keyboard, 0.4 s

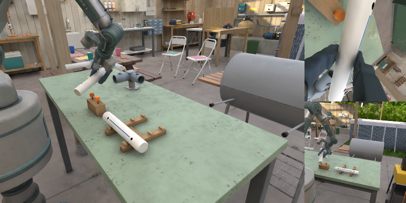R -279 256 894, -50 74 45, -75 -63 21, 36. Base. Camera 405, -1 41 91, 100 3 0

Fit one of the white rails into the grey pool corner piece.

> a43 r1 w52 i2 e11 j12 x36
